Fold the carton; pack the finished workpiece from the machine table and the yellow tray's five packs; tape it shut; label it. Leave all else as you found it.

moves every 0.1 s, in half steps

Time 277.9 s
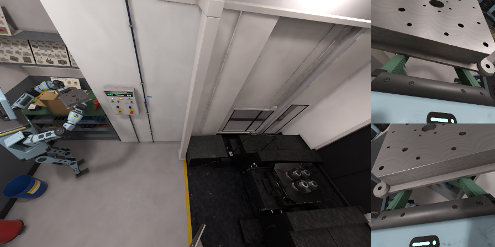C552 R204800527436552557567501574110e215797427 L161799561568551447438500421110e054792563

B500500511
B500500509
B500500507
B500500504
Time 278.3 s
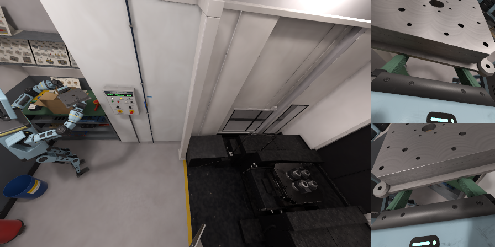C552 R201800531435552555565501576110e215797430 L157799563569551449441500420110e050792562

B500500502
hold
B500500502
B500500504
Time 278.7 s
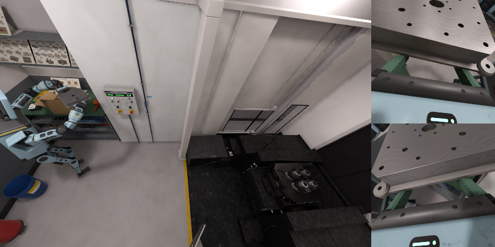C552 R201800531434552555564501577110e215797431 L157799564570551450441500419110e050792562

B500500506
B500500508
B500500510
B500500511
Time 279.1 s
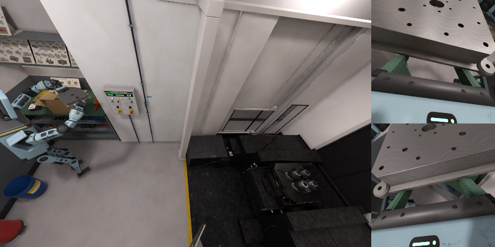C552 R199800534433552553563501578110e216797434 L154799565571551451443500418110e047792561

B500500512
B500500514
B500500515
B500500516
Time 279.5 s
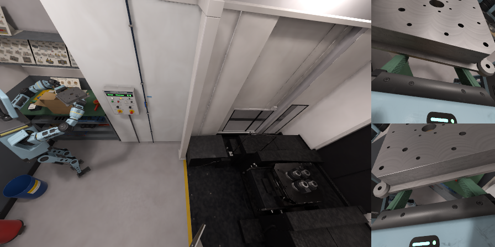C552 R194800539431552550559501581110e216797439 L148799568573551454447500415110e042792559

B500500517
B500500517
B500500517
B500500517
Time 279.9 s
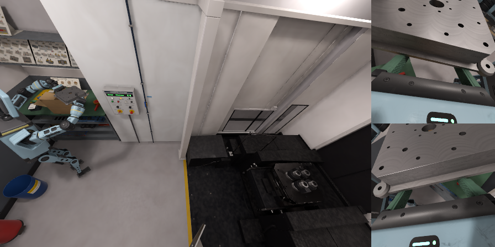C552 R189800544428552547555501584110e215797446 L141799572575551458451500413110e036792557

B500500517
B500500516
B500500516
B500500515
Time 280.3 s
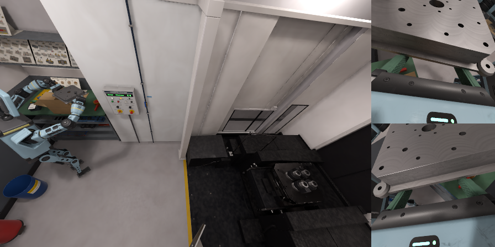C552 R183800549426552543551501586110e215797452 L134799574577551462456500410110e030792554

B500500513
B500500511
B500500510
B500500509
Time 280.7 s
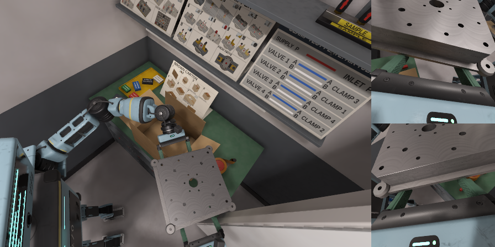C560 R529688254476552582596501527110e485685163 L511687306530551419406500466110e421680364

B500500507
B500500504
B500500502
hold
B500500502
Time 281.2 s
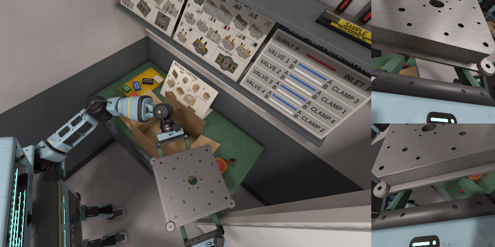C560 R529688256475552582596501529110e486685164 L510687308531551420406500465110e419680365

B500500504
B500500506
B500500508
B500500510
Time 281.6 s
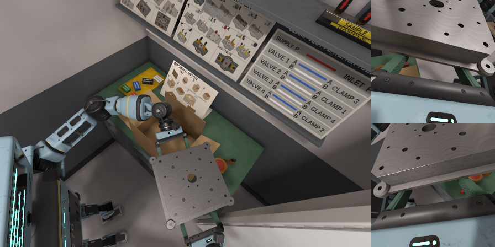C560 R529688258474552582595501530110e487685166 L509687310532551420407500463110e417680365

B500500511
B500500512
B500500514
B500500516
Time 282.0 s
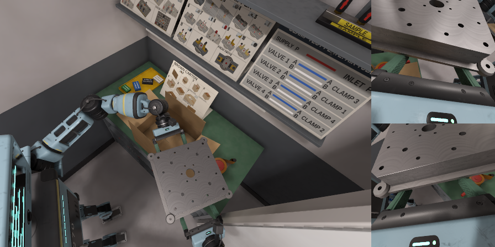C560 R528688264471551581594501534110e490685170 L506687314535551421409500460110e412680366

B500500516
B500500517
B500500517
B500500517
